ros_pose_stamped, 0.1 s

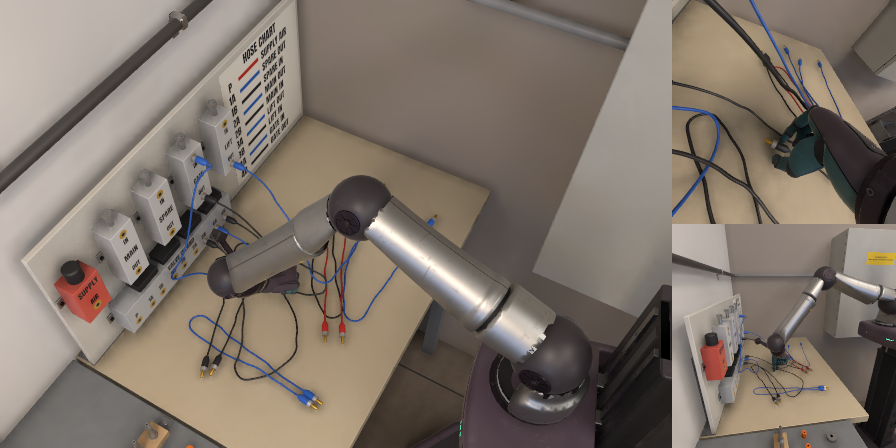R 580 -204 16, 15 -15 -98, -68 -73 0, 11, tips 15 28 125, 15 65 125, 6 44 74, -10 40 66, -21 39 60. Base. Camera 245 507 1280, 16 -57 -80, -96 -27 0
pose: {position: {x: 0.5803, y: -0.2041, z: 0.0155}, orientation: {x: 0.925, y: -0.365, z: 0.097, w: 0.040}}
gripper: {position: 0.0115}
thumb: {thumb_x: 0.0146, thumb_y: 0.0281, thumb_z: 0.1249}
index: {index_x: 0.0149, index_y: 0.0653, index_z: 0.1254}
middle: {middle_x: 0.0064, middle_y: 0.0439, middle_z: 0.0737}
ring: {ring_x: -0.0098, ring_y: 0.0401, ring_z: 0.0658}
little: {little_x: -0.0212, little_y: 0.0387, little_z: 0.0600}
base: {forward: 0.0000, left: 0.0000, turn_left: 0.000}

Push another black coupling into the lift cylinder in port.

pose: {position: {x: 0.5804, y: -0.2052, z: 0.0134}, orientation: {x: 0.925, y: -0.365, z: 0.097, w: 0.042}}
thumb: {thumb_x: 0.0158, thumb_y: 0.0277, thumb_z: 0.1252}
index: {index_x: 0.0143, index_y: 0.0658, index_z: 0.1253}
middle: {middle_x: 0.0063, middle_y: 0.0439, middle_z: 0.0741}
ring: {ring_x: -0.0098, ring_y: 0.0401, ring_z: 0.0656}
little: {little_x: -0.0209, little_y: 0.0386, little_z: 0.0601}
